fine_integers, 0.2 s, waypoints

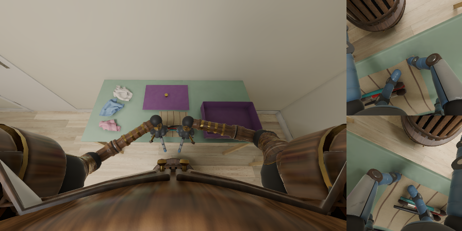R 411 -98 818, 0 0 -100, 35 94 0, 30, tips 0 -24 178, 143 0 160, 0 25 179, -146 0 157. L 418 113 818, 0 0 -100, -34 94 0, 29, tips 0 24 179, 146 0 157, 0 -24 179, -146 0 158. Base. Head 0 62. Camera 98 0 1786, 47 0 -88, 0 -100 0
41124,-9756,81819,5514,30922,30,2950,0,-2430,17844,14317,1,16015,-25,2480,17867,-14560,1,15740,41806,11316,81816,5348,-30921,-35,2905,0,2441,17856,14616,-5,15748,32,-2424,17852,-14586,5,15761,0,0,0,-4,10833

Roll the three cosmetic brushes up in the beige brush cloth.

41226,-9645,81532,5509,30932,44,871,0,-1466,17327,13917,2,16365,-22,959,17100,-13901,1,16250,41909,11158,81541,5355,-30919,15,912,0,1484,17342,13910,-5,16354,33,-964,17089,-13887,5,16360,0,15,0,16,10833
